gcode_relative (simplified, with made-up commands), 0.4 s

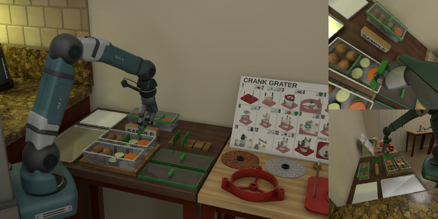R 480 145 113, -44 -27 -86, 75 42 -52, 0, tips 36 52 116, 20 44 119, 5 40 64. Base. Camera -136 -1217 797, 43 82 -38, 89 -46 -1

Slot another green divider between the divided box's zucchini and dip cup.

G91 G1 X-19.3 Y6.0 Z-7.2 A0.2 B-0.4 C0.1 S0.0
